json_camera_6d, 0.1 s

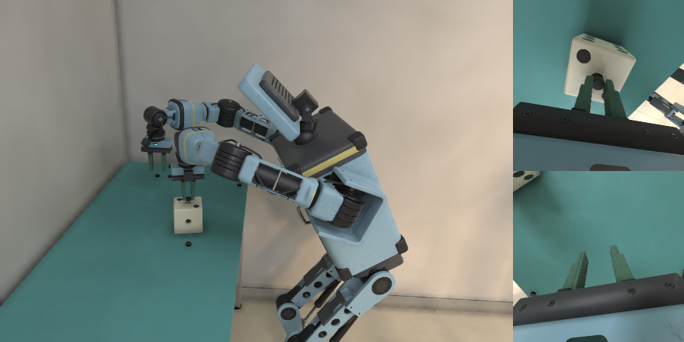R -391 -13 1616, -5 92 39, -100 -5 -1, 36. L -243 90 1459, -4 92 39, 97 -6 24, 18. Base. Camera 786, 5 -92 -39
{"right": {"position": [-0.391, -0.013, 1.616], "rotation": [-0.011, 0.390, -0.921, -0.999, -0.052, -0.010], "gripper": 0.036}, "left": {"position": [-0.243, 0.090, 1.459], "rotation": [-0.249, -0.384, 0.889, 0.968, -0.064, 0.243], "gripper": 0.018}, "base": [0.000, 0.000, 0.000]}

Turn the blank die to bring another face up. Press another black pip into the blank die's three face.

{"right": {"position": [-0.391, -0.012, 1.616], "rotation": [-0.011, 0.390, -0.921, -0.999, -0.052, -0.010], "gripper": 0.036}, "left": {"position": [-0.244, 0.090, 1.459], "rotation": [-0.248, -0.384, 0.889, 0.968, -0.064, 0.243], "gripper": 0.010}, "base": [0.000, 0.000, 0.000]}
